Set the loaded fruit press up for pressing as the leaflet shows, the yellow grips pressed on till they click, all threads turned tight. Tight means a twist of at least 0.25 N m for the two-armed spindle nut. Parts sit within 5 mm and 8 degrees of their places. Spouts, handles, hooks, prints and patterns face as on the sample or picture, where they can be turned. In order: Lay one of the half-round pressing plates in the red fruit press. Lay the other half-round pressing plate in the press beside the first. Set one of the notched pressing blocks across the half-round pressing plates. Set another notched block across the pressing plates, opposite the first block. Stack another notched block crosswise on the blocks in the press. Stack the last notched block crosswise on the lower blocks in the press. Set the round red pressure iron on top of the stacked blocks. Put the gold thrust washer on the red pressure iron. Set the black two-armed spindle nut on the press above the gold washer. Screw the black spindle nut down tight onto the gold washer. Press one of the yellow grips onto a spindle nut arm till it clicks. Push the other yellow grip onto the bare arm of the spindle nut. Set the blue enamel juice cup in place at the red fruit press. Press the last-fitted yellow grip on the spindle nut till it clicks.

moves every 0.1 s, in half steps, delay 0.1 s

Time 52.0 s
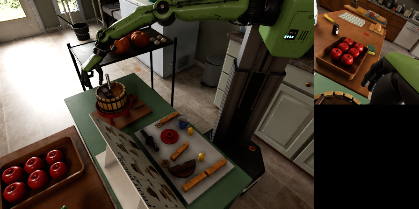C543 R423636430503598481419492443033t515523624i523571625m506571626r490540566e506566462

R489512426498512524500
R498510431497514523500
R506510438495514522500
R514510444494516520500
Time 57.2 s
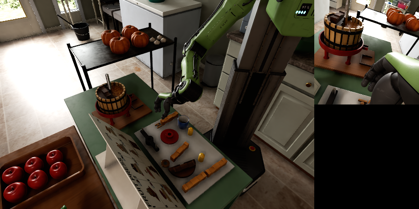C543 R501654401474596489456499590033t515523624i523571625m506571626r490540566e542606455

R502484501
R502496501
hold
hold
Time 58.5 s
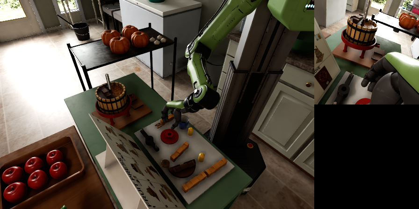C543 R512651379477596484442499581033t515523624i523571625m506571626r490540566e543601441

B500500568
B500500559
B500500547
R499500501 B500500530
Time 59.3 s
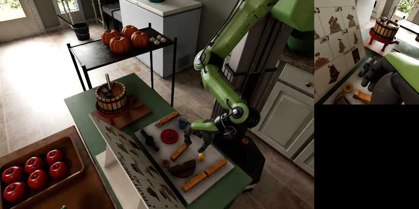C543 R532651354481596480425499566033t515523624i523571625m506571626r490540566e549601419

hold
R500506500500504500500
R500516500502510499500
R500528500502518499500
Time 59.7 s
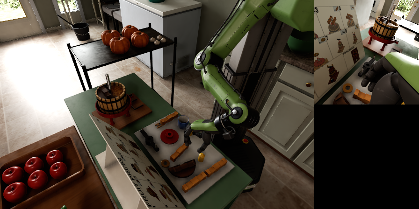C543 R532652354481596480426499568033t515523624i523571625m506571626r490540566e550602419

R500538497503526497500
R500546497504532499500
R500552497504536499500
R502552499506536501500
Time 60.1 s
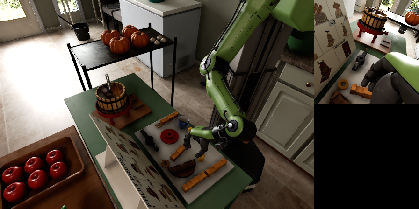C543 R532660354479597486441498581033t515523624i523571625m506571626r490540566e555604413

R502548499506534501500
R502540499504528502500
R503530500501520502500
R503514500501510502500
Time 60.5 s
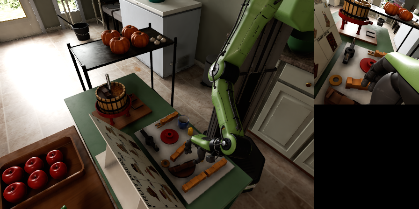C543 R532670354476597495461495592033t515523624i523571625m506571626r490540566e561604403

R501504502500504500500
hold
R500500500
hold
R500510500
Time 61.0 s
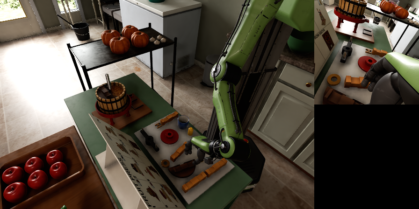C543 R532671354476597496463495593033t515523624i523571625m506571626r490540566e563604401

R501522502499500498500
R501536502497502497500
R501542502499502496500
R501542502499502496500
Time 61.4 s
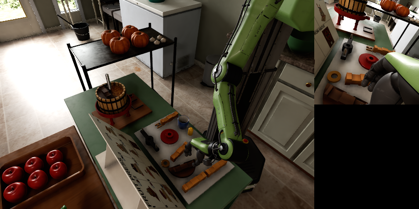C543 R532675354477597495464496593033t515523624i523571625m506571626r490540566e564604400

R500538500497502497500
R500530500497500497500
R500522500497500497500
R502514499
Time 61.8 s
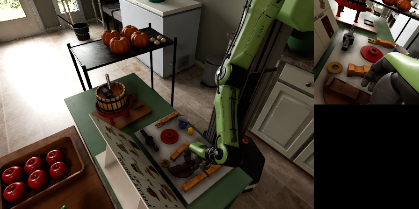C543 R532683355479598494465498594033t515523624i523571625m506571626r490540566e566603396

R502508499
R500504500
hold
hold
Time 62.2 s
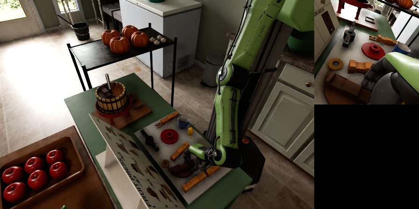C543 R532686354480598493465499594033t515523624i523571625m506571626r490540566e567603395

hold
Rt500505500i500495500m500494500
hold
Rt500505500i500495500m500494500
Rt500504500i500495500m500494500
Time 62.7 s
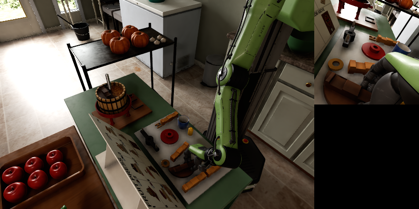C543 R532686354480598493465499594024t515527624i523567625m506566626r490540566e567603395

Rt500504500i500495500m500494500
Rt500501500i500495500m500497500
Ri500499500m500498499
Rt501512497i500495498m500494497r500500499
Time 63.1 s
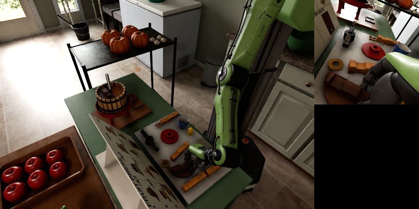C543 R532685354480598493465499594020t515527625i524562626m506562626r490540566e567603395

Rt502523493i499491497m500490495r500500497
Rt503530488i498487495m500486493
Rt503528489r500500497
Rt503528489i498486495m499485493r500500497
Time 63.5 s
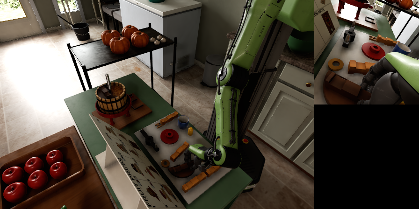C543 R532686354480598493465499594016t515530624i524562625m507561625r490540563e567603395

hold
Rr500500497
hold
R502496499r500501497
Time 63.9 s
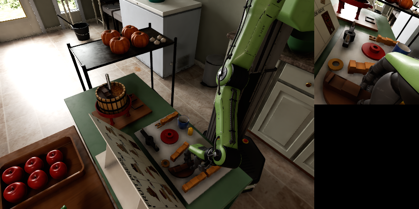C543 R532686354480598494465499594016t515530624i524561625m507561625r490540560e567603395

R502488499501498502500
R500474500
R500458500501496504500r500501498
R500442500501490504500
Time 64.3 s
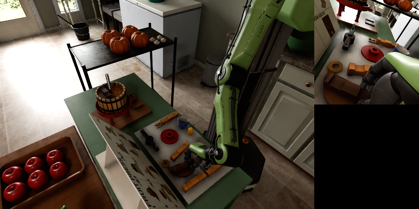C543 R532682354479598494464498593016t515530624i524561625m507561625r490541557e566603396

R500430503501484504500
R498428501500478503500
R500432503498470501500
R498438501497466500500
